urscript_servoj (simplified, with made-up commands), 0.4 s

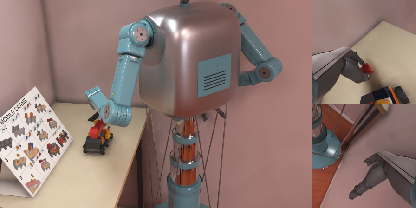R joints -50 14 -4 122 -2 -52 -10, 93 -275 -12, -28 -30 -91, 87 33 -38, 96, tips 15 -12 123, 21 106 124, 4 106 125. L joints -19 27 -3 112 -138 54 150, 313 256 42, 0 0 -100, -81 58 0, 13, tips 15 -28 124, 15 -68 125, 6 -43 69. Torso joints 436. Base. Camera -1194 1030 982, 72 -52 -45, -59 -81 -1
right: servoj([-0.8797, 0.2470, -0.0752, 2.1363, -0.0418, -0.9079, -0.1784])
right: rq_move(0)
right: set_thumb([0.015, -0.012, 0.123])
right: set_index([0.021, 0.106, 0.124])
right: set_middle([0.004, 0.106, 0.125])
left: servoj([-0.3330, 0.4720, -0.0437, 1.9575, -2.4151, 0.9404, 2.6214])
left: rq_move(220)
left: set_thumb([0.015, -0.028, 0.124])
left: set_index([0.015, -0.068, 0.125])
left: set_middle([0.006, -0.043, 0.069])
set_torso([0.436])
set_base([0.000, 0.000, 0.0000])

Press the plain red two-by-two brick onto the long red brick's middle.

right: servoj([-0.8805, 0.2480, -0.0746, 2.1381, -0.0402, -0.9087, -0.1785])
left: servoj([-0.3197, 0.8110, -0.0083, 2.0831, -1.9347, 1.1009, 2.2981])
left: rq_move(255)
left: set_thumb([0.016, -0.045, 0.119])
left: set_index([0.017, -0.051, 0.120])
left: set_middle([0.006, -0.043, 0.065])
